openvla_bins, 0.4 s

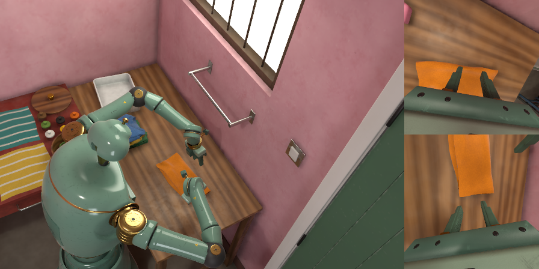R -35 277 1782, 0 30 95, 71 -67 21, 42. L -19 127 1911, 12 66 75, 59 56 -58, 42. Base. Camera 1672, 12 -63 -77

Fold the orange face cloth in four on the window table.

123 133 137 124 115 73 97 134 150 126 137 124 132 97 128 128 128
